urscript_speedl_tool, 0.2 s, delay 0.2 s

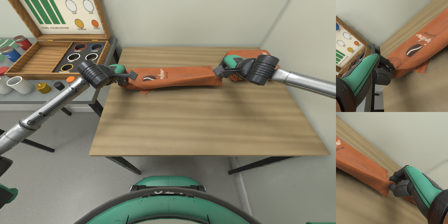R 232 383 426, 1 96 28, -1 -28 96, 0, tips 17 47 122, 22 60 126, 3 54 125, -12 50 122, -27 52 109. L -195 421 413, 0 99 17, 1 17 -99, 0, tips 16 -53 118, 21 -63 126, 3 -53 123, -12 -53 122, -27 -55 109. Base. Head 0 50. Camera 470, 0 85 53, 100 0 0

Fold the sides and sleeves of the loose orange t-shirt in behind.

speedl(in_tool([0.001, 0.007, 0.006, -0.13, 0.04, -0.15]), a=5) # right
rq_move(255) # right
set_thumb([0.000, 0.000, 0.000]) # right
set_index([0.000, 0.000, 0.000]) # right
set_middle([0.000, 0.000, 0.000]) # right
set_ring([0.000, 0.000, 0.000]) # right
set_little([0.000, 0.000, 0.000]) # right
speedl(in_tool([0.004, 0.001, 0.011, 0.10, -0.01, 0.00]), a=5) # left
rq_move(255) # left
set_thumb([0.000, 0.000, 0.000]) # left
set_index([0.000, 0.000, 0.000]) # left
set_middle([0.000, 0.000, 0.000]) # left
set_ring([0.000, 0.000, 0.000]) # left
set_little([0.000, 0.000, 0.000]) # left
set_base([0.000, 0.000, 0.00])
set_head([0.00, 0.00])
